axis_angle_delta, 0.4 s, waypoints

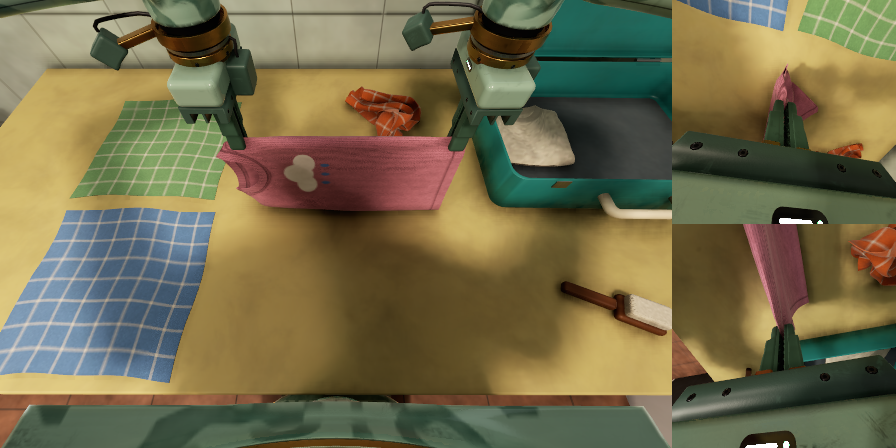R 491 -166 942, 0 -1 -100, 100 1 0, 4. L 492 136 943, 1 -1 -100, 100 -1 1, 4. Base. Head 0 60. Camera 185 0 1239, 50 0 -87, 0 -100 0

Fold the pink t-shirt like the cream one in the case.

right position: -3.9 0.0 -4.2; rotation: 0.61 0.79 0.06 0.4; gripper: 0.0
left position: -3.7 0.1 -4.2; rotation: 0.50 0.85 0.14 0.2; gripper: 0.0
